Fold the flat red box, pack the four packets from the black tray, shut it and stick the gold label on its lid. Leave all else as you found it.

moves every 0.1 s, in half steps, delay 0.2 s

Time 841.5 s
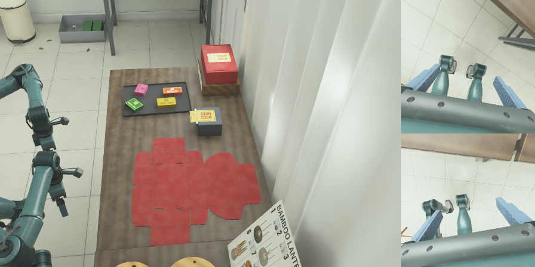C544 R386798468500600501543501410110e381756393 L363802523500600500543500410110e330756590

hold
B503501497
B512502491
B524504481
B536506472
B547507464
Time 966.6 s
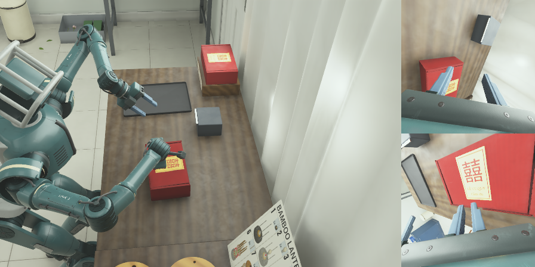C544 R467793518490582557514558420023e431754421 L457780570571570503570429512060e388737638

R502454402
R501462422498500500500
R502472442
R501484468
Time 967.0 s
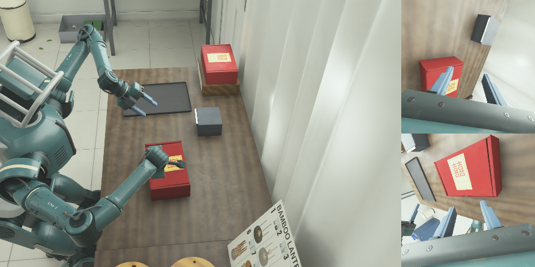C544 R467782496491582557513558420059e422752409 L457780570571570503570429512060e388737638

hold
hold
hold
hold
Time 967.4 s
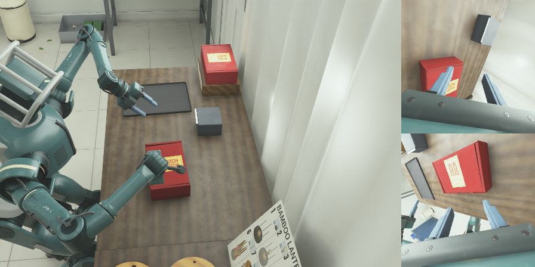C544 R467779491491582557514557419060e420752408 L457780570571570503570429512060e388737638

hold
L498498500
hold
hold
hold
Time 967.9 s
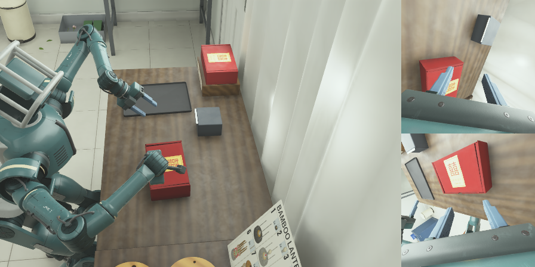C544 R468779491491582556514557419060e420752408 L456780570571570503570429512060e388737638

hold
hold
hold
hold
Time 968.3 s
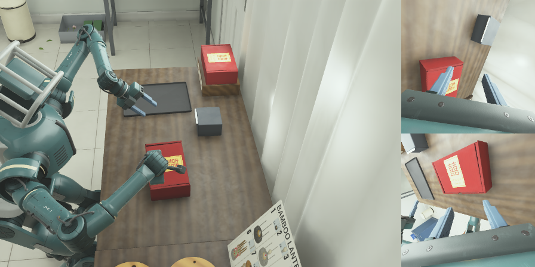C544 R468779491491582556514557419060e420752408 L456780570571570503570429512060e388737638

hold
hold
hold
hold
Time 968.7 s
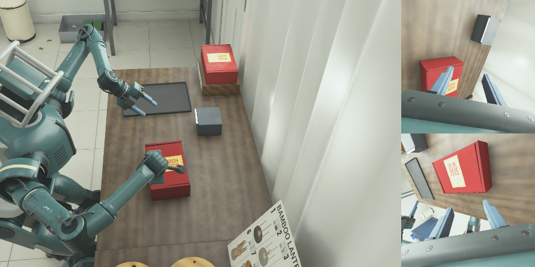C544 R467779491491582556514557419060e420752408 L456780570571570503570429512060e388737638

done
